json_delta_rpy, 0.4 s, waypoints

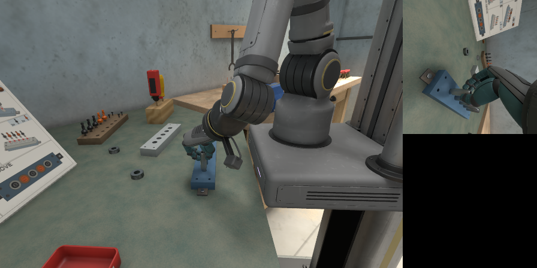R 307 85 928, -12 -53 -84, 97 -26 3, 10, tips 13 27 104, 20 49 106, 5 51 105. Base. Camera 262 509 1167, 10 -91 -39, -100 -9 -4

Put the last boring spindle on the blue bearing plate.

{"arm": {"position": {"x": 0.0, "y": -2.0, "z": -8.4}, "rotation": {"roll": -0.6, "pitch": 0.4, "yaw": 0.0}, "grip": 0.00, "thumb": {"thumb_x": -0.4, "thumb_y": 5.9, "thumb_z": -1.4}, "index": {"index_x": -0.6, "index_y": -2.6, "index_z": -1.4}, "middle": {"middle_x": -0.1, "middle_y": -3.2, "middle_z": -1.3}}, "base": {"forward": 0.4, "left": 0.1, "turn_left": 0.0}}
